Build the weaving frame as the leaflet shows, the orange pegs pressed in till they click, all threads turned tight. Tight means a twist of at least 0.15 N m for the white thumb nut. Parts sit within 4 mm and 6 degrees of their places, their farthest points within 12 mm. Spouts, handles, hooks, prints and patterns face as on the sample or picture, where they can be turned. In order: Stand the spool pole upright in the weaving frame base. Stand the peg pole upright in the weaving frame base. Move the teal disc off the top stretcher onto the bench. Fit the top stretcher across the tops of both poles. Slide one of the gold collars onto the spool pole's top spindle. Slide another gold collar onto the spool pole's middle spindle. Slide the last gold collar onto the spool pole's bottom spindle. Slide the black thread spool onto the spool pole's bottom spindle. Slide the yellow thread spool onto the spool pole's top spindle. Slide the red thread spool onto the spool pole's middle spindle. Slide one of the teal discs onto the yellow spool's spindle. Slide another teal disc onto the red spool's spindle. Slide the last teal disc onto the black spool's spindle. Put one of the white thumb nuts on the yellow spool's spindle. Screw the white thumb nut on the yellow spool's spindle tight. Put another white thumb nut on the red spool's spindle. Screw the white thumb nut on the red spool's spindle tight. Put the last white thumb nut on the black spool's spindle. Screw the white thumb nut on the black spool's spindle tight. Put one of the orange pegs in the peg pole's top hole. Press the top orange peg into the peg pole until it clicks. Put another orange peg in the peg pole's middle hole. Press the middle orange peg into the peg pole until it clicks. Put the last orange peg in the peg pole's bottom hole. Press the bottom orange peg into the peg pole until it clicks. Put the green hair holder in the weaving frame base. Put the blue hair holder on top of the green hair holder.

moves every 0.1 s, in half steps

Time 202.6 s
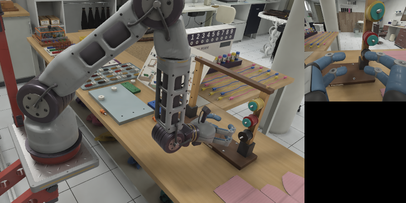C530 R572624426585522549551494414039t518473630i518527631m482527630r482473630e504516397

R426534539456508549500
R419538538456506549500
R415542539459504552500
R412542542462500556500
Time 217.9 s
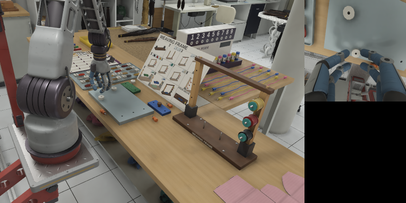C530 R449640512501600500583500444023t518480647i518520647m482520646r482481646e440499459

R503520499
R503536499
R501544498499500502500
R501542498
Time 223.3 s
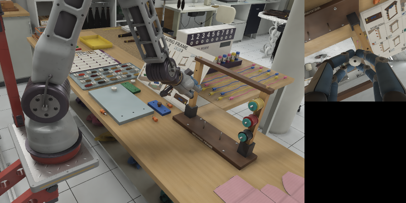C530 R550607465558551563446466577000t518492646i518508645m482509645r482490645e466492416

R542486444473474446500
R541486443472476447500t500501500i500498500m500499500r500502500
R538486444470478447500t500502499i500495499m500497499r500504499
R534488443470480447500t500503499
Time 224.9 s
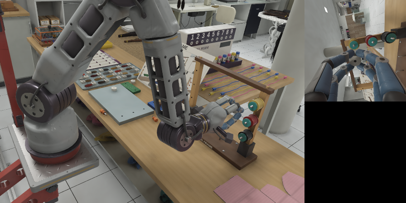C530 R572597413579502561490599510002t519491646i518509646m482511647r482490646e491507387

R504500480489502485500
Rt500502499i500497499m500496498r500504498
Rt500505498i500493497m500492496r500508496
R500500500t500506498i500492497m500491496r500509496
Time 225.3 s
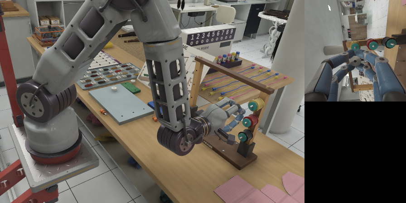C530 R573597412580500560495600507000t519492645i518507645m482507645r482493645e492508385

hold
R502500501
R509500504t500502499i500495498m500497499r500503499
R519500508499502502500t500501500i500497499m500499500r500501500
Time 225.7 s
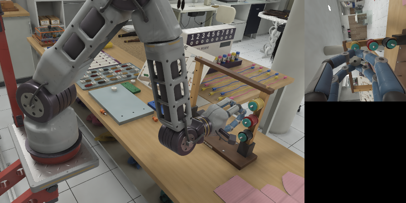C530 R574597412580500560494600507000t519493645i518507645m482505644r482495644e492509385

R531498515497502503500t499500501i500499500m500501501r500499501
R540498519497502503500m500502501r500498501
R537498520t499500500i500499500
R529500518t500499500i500501500
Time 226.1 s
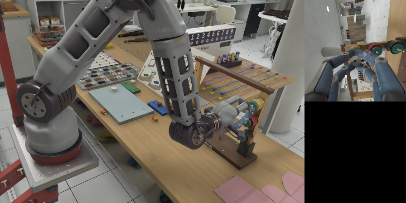C530 R582597416580502559493600505000t518492646i518508646m482507645r482493645e494509389

R520500515m500501501
R515502511r500499501
R511500509
R511500509m500501500
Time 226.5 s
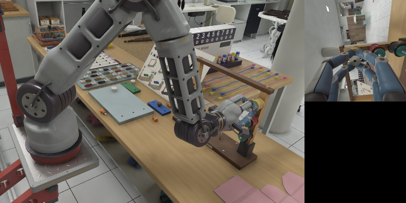C530 R585597418581503559493600505001t519491646i518508646m482508646r482492646e495510391

R508498506r500499500
R507500505507502505500
R503500503540502529500
R501500503575502554500t500499500
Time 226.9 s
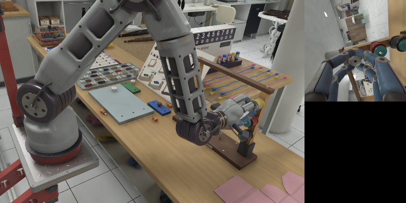C530 R586597419581503559479595525001t519491646i518508645m482509646r482492646e496510392

R502500501592504566500i500501501
R502500501596504567500
R500500500597504568500
R500498500597502570500
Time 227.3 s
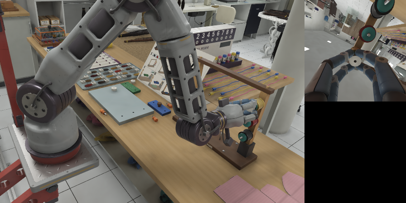C530 R586597419581502559445536575002t519490646i518508646m482509646r482491646e496510392

R501498503597502570500
R501500503595504569500
R500500500596504567500
R500500500597504568500
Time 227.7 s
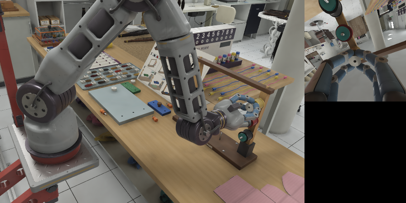C530 R586597419581503559450451571002t519490646i518508646m482509646r482491646e496510392

R502500501597504570500
R500498500595502569500
R500500500596502567500
R500500500597504568500
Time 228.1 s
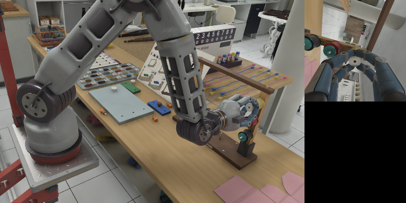C530 R586597419581503559491402517002t519490646i518508646m482509646r482491646e496510392

R500500500597504570500
R500500500597504570500
R500500500596504567500
R499500502596504567500
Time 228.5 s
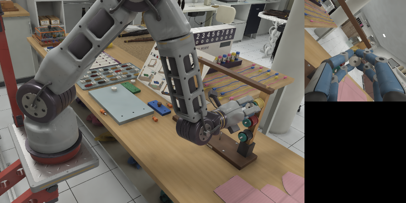C530 R586597419581503559539423450002t519490646i518508646m482509646r482491646e496510392

R499500502597502568500
R500500500597502570500
R500500500597504570500i500502501m500501501r500498501
R500498500595504569500m500502501
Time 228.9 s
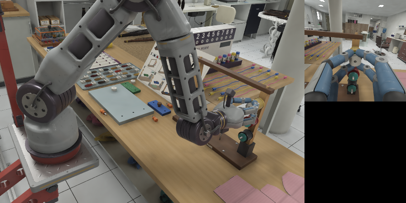C530 R586597419581503559559500419003t519490646i518509646m482510647r482491646e496510392

R499498502596504567500i500503501
R502500501597504568500t500499500
R502500501597504568500i500502500r500498501
R500500500590502565500r500497501
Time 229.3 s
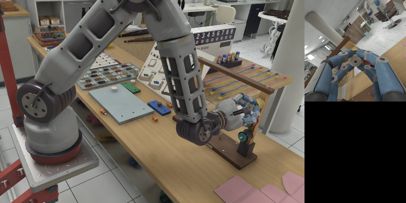C530 R586597419581502559536577447006t519489646i518511647m482511647r482490647e496510392

R500500500557502541500
Rm500499500r500498500
R500500500503500503500
Rr500501500
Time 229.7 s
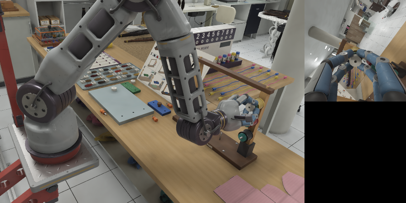C530 R586597419581503559526588461006t519489646i518511647m482511647r482488647e496510392

hold
Rm500499499
Rt500497500i500503500m500503499r500498499
Rt500495500i500506500m500506499r500495499
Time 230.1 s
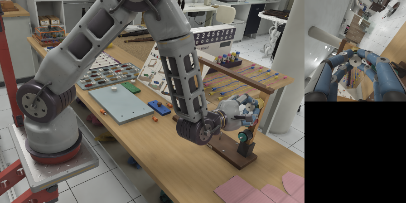C530 R586597419581503559526588461009t519488646i518513647m482512646r482488647e496510392

Ri500506499
Ri500503500m500503500r500497500
R500500500485500489500
R500500500449498462500i500499500
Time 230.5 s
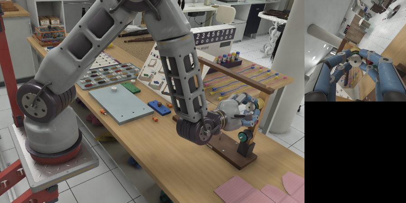C530 R586597419581503559531582453017t519484646i518517647m482516646r482484646e496510392

R500500500417496440500i500499500
R500500500403496430500
R500500500401498429500
R500502500401498429500
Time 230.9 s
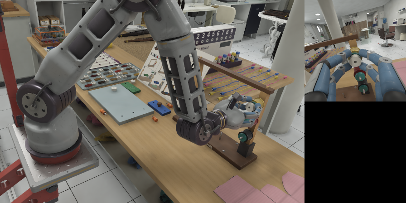C530 R586597419581503559558510419016t519484646i518516646m482516646r482484646e496510392

R500500500401496429500
R500500500401496429500
R500500500403496430500
R500500500403496432500
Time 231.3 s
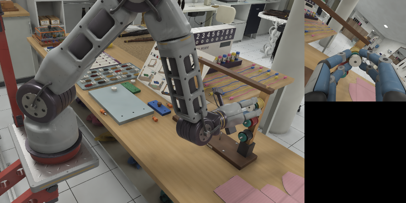C530 R586597419581502559543429445016t519484646i518516646m482516646r482484646e496510392

R500500500401498431500
R500500500401496429500
R500500500401496429500
R500500500401496429500
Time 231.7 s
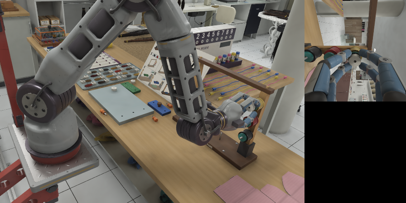C530 R586597419581503559495401512016t519484646i518516646m482516646r482484646e496510392

R499500502401496429500
R500500500403496430500
R500500500403496430500
R500500500401498429500
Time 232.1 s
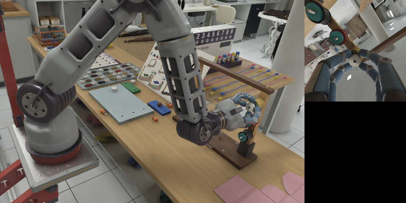C530 R586597419581502559451448569016t519484646i518516646m482516646r482484646e496510392

R500500500401498429500
R500500500401496429500
R500500500401496429500
R500500500401498429500
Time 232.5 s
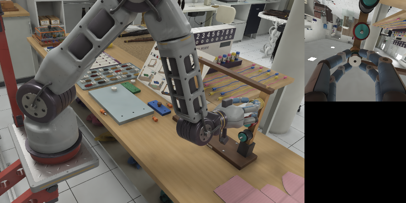C530 R586597419581502559444534575016t519484646i518516646m482516646r482484646e496510392

R500500500403498430500
R500500500403496432500
R500500500401496431500
R500498500401496429500
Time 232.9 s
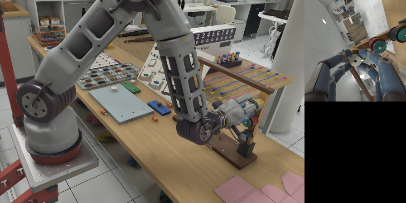C530 R586597419581503559479595524016t519484646i518516646m482516646r482484646e496510392

R500500500417498440500
R500500500455498467500
hold
R500500500498500499500
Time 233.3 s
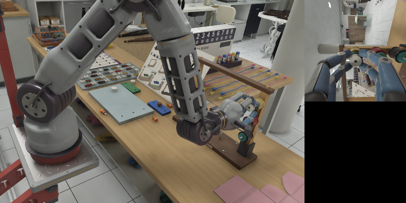C530 R586597419581503559500600496016t519484646i518516646m482516646r482484646e496510392

hold
R500500500
Rt500502500i500498500m500498500r500502500
Rt500504500i500495500m500496500r500504500
Rr500505500
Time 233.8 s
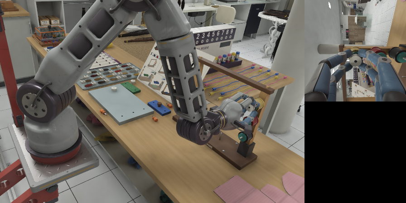C530 R586597419581503559500600495011t519487646i518513647m482514646r482486646e496510392

Rt500504500i500495500m500496500r500505500
Rt500501500i500497499m500498499r500503499
Rt500505498i500492497m500492497r500507497
Rt500506497i500490496m500490496r500509496
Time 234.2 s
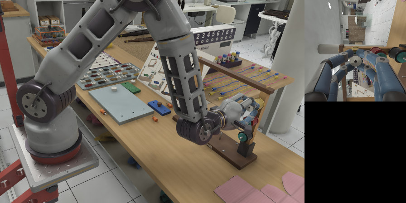C530 R586597419581503559500600495003t519491645i518509646m482509645r482492645e496510392

Rt500504498i500493497m500494498r500505498
R500500500515500511500t500503499i500493497m500495498r500505498
R500500500552502536500t500504499i500492497m500494498r500506498
R498498499584504558500i500491496m500493497r500507497
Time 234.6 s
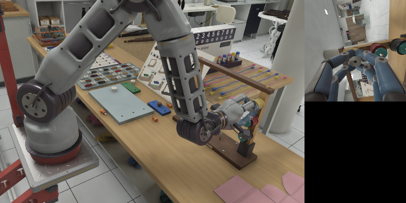C530 R587597419581503559482596520000t519493645i518507645m482507644r482495644e496510392

R498498499597504568500t500505498i500491496m500492497r500508497
R500498500599504571500t499506498i500490496m500491497r500508497
R500498500599502571500i500489495m500490496r500508496
R500498500599502571500i500490496m500491497r500507497
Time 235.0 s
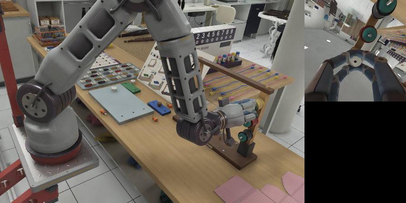C530 R586597419581502559445539574000t519494645i518506645m482506644r482496644e496510392

R500498500599504571500t500503499i500494498m500495498r500504499
R500498500597504570500t500502500i500497499m500497500r500502500
R500498500597504570500t500501500i500498499m500499500r500501500
R500500500599504571500t499500500i500499500r500500499
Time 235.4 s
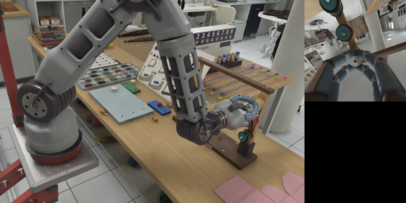C530 R587597419581503559449453572000t519493646i518506645m482506645r482494645e496510392

R500500500599504571500i500500499m500501500r500499500
R500500500599502571500t499500500i500501500
R500500500599504569500r500499500
R500500500599504571500t500499500m500501501r500499501
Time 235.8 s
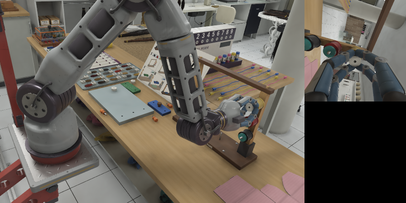C530 R587597419581503559492402516000t518492646i518507645m482507645r482493645e496510392

R500500500599504571500i500501501
R500500500599504571500
R499500502599504569500m500501500r500499500
R499500502599504569500
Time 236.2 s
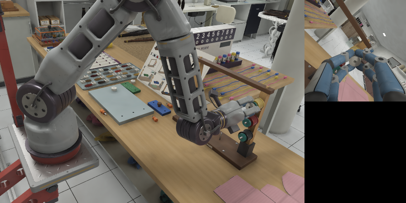C530 R587597419581502558540425448000t519491646i518507646m482508646r482493646e496510392

R499500502599502571500i500502500
R500500500599502571500
R500498500597504570500
R500498500597504570500
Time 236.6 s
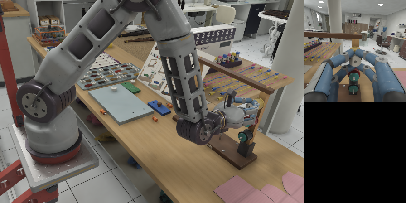C530 R586597419581503559559504419001t519491646i518508646m482508646r482493645e496510392

R500498500599504571500
R500498500599504569500i500499500m500499500
R500498500599504569500t500501500r500499500
R500500500583502560500
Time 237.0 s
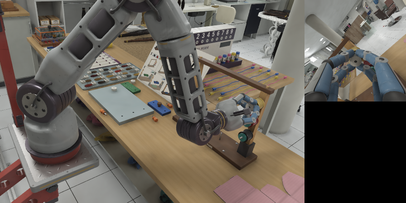C530 R586597419581502559534580450001t519492646i518508646m482509646r482493645e496510392

R500500500545502533500
R500500500513502510500
R500500500502500501500
Rt500499500i500501500r500499501
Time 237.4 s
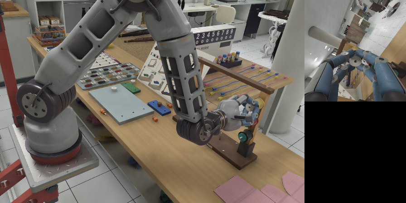C530 R587597419581503559526588461001t519492646i518508646m482509646r482493645e496510392

hold
Rm500500499
Rt500499500m500501500r500498500
Rt500496500i500504500m500504500r500495500
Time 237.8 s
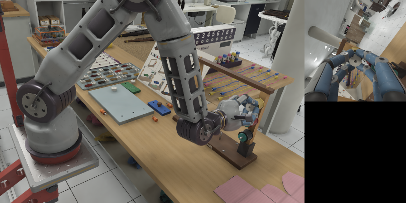C530 R586597419581503559526588460002t519490646i518509646m482509646r482492645e496510392

Rt500494501i500507501m500506501r500492501
Rt500494501i500507501m500507501r500492501
Ri500506501
Ri500502500
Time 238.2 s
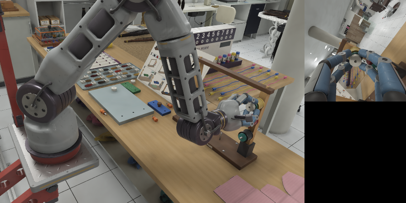C530 R587597419581503559526588460016t519484647i518516647m482516647r482484646e496510392

R500500500472500480500
R500500500432498450500
R500500500408496434500
R500500500403496430500
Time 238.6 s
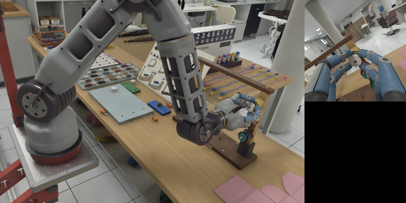C530 R587597419581503559552544427016t519484647i518516647m482516647r482484646e496510392

R500500500401496429500
R500500500401498429500
R500500500403498430500
R500500500403496432500
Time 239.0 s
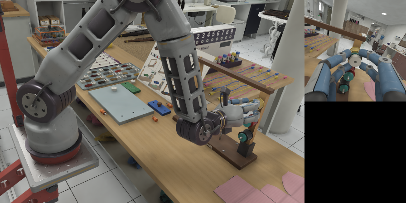C530 R587597419581502559554458427016t519484647i518516647m482516647r482484646e496510392

R500500500401496431500
R500498500401496429500
R500500500401496429500
R500500500401496429500
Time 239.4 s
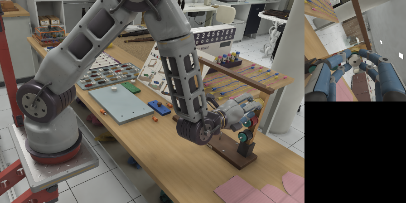C530 R587597419581503559516403483016t519484647i518516647m482516647r482484646e496510392

R500500500401496429500
R500500500403496430500
R500500500403496430500
R500500500401498429500
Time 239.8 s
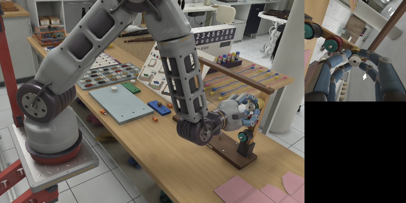C530 R587597419581502559465421551016t519484647i518516647m482516647r482484646e496510392

R500500500401498429500
R500500500401496429500
R500500500401496429500
R500500500401498429500
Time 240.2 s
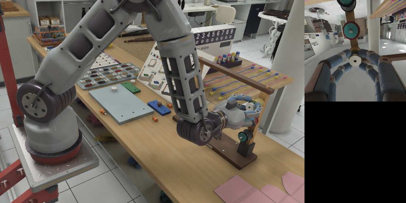C530 R587597419581502559441499581016t519484647i518516647m482516647r482484646e496510392

R500500500403498430500
R500500500403496432500
R500500500401496431500
R500500500401496429500
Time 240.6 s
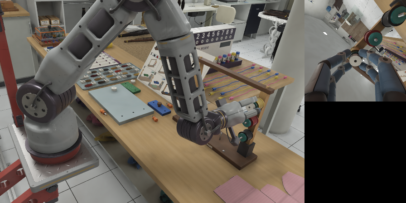C530 R587597419581503559461578550016t519484647i518516647m482516647r482484646e496510392

R500500500401496429500
R500500500403498430500
R500500500432498450500
R500500500470498477500
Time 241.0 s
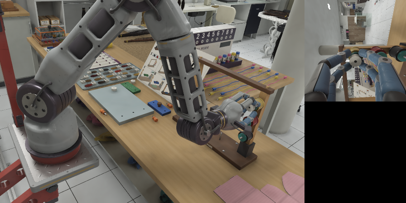C530 R587597419581503559499600496016t519484647i518516647m482516647r482484646e496510392

hold
R500500500500500500500
Rt500502499m500498499
Rt500505499i500496500m500495499r500504500
Rt500506500i500495500m500495500r500505500
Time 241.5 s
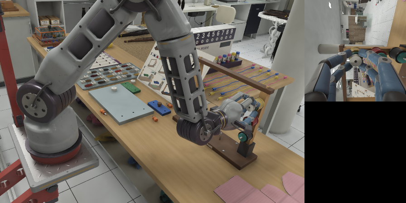C530 R587597419581503559500600495011t519487646i518514647m482514646r482485647e496510392

Rm500496500
Rt500501499i500498499r500502499
Rt500503498i500494497m500494497r500506497
Rt500504498i500493497m500492497r500507497
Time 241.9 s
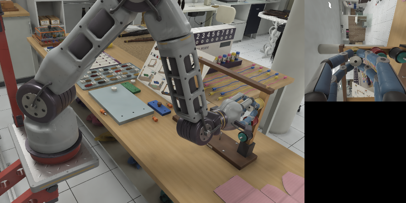C530 R587597419581503559500600496004t519490646i518510645m482511646r482490645e496510392

R500500500528502520500
R500500500568502550500t500504499i500493498
R500500500592504566500t500504498i500493497m500492497r500506498
R500500500597504570500t500506498i500491497m500491496r500507498
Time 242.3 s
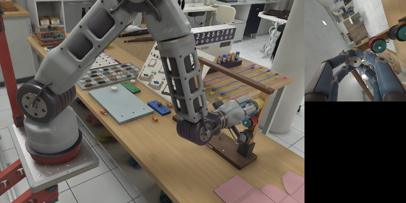C530 R587597419581503559466583543000t519493645i518507645m482508645r482494644e496510392

R498498499599504571500t500507497i500490496m500489495r500509497
R498498499599504571500t500508497i500489495m500488495r500510496
R500498500599504571500
R500498500599504569500t499505498i500492497m500493497r500505498
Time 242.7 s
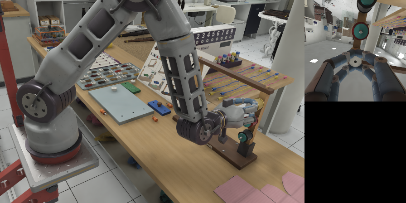C530 R587597419581503559441508581000t519495644i518505644m482505644r482496644e496510392

R500498500599504569500t499501500i500496499m500496499r500502500
R500498500599502571500t499500500i500498499m500498499r500501500
R500498500597502570500t500499500i500499500m500499500r500500501
R500498500597504570500t500499500i500501500m500501500
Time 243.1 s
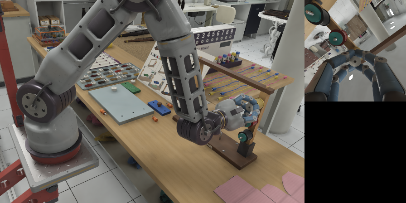C530 R587597420581503559461428557000t519493645i518505645m482506645r482494645e496510392

R500500500599504571500r500499500
R500500500599504571500t499499501i500502501r500499500
R500500500599504571500m500501500
R500500500599504569500i500502501m500501501r500498501
